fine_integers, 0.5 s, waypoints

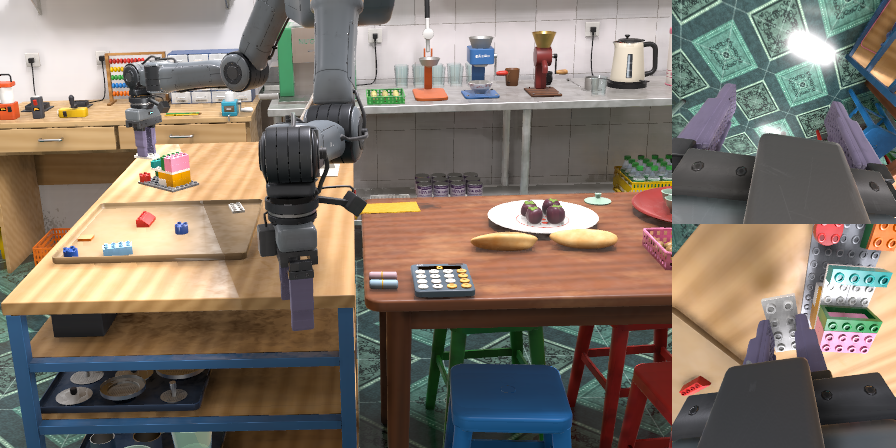R 426 -610 967, 1 -1 -100, -61 -79 0, 25. L 204 737 1050, 0 0 -100, 0 -100 0, 94. Base. Camera 343 1828 1527, -17 -93 -31, -98 19 -3
42573,-61008,96722,29676,-10194,130,2466,20351,73659,105040,-31416,-2,-13,9400,0,0,0

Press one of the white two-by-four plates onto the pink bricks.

37138,-64026,97929,28268,-13745,55,0,20319,73662,105079,-31415,-2,-1,9400,2,3,-2
